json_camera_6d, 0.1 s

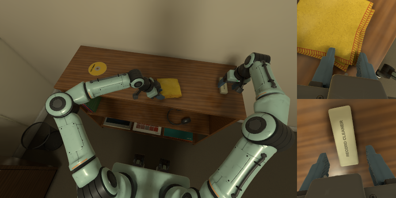R 440 -74 730, 3 33 94, 98 15 -8, 66. L 70 -29 740, 56 27 79, 23 86 -45, 40. Camera 1533, 0 -48 -87
{"right": {"position": [0.440, -0.074, 0.730], "rotation": [0.174, -0.932, 0.317, 0.984, 0.155, -0.084], "gripper": 0.066}, "left": {"position": [0.070, -0.029, 0.740], "rotation": [0.797, -0.434, -0.421, 0.229, 0.861, -0.455], "gripper": 0.040}}

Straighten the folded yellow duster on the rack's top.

{"right": {"position": [0.440, -0.075, 0.730], "rotation": [0.173, -0.932, 0.317, 0.984, 0.154, -0.084], "gripper": 0.066}, "left": {"position": [0.070, -0.027, 0.741], "rotation": [0.802, -0.431, -0.414, 0.229, 0.862, -0.453], "gripper": 0.032}}
